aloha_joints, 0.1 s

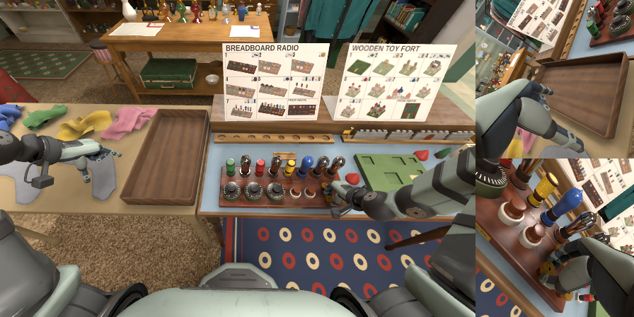R joints 137 28 -24 134 -24 32 -47, 391 -310 811, 0 0 -100, 100 5 0, 17, tips 13 24 104, 20 54 105, 4 53 105, -9 36 47. L joints 150 10 -58 117 -62 -18 -54, 402 388 975, 0 0 -100, -86 50 0, 61, tips 12 11 103, 13 -89 104, 5 -36 62, -9 -34 55. Torso joints 671. Base. Camera 125 9 1397, 59 1 -80, 2 -100 1
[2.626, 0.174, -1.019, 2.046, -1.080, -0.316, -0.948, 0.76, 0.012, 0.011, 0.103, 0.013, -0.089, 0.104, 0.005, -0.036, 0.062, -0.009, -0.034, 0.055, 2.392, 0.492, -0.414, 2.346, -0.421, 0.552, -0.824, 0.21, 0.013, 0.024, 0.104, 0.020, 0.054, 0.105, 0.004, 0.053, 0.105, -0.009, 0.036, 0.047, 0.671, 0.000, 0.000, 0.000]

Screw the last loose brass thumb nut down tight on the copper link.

[2.625, 0.174, -1.018, 2.046, -1.080, -0.315, -0.948, 0.76, 0.012, 0.011, 0.103, 0.013, -0.090, 0.104, 0.005, -0.036, 0.062, -0.009, -0.034, 0.055, 2.379, 0.415, -0.261, 2.394, -0.088, 0.716, -0.315, 0.03, 0.014, 0.037, 0.101, 0.019, 0.046, 0.103, 0.005, 0.048, 0.103, -0.009, 0.035, 0.047, 0.672, 0.000, 0.000, 0.000]
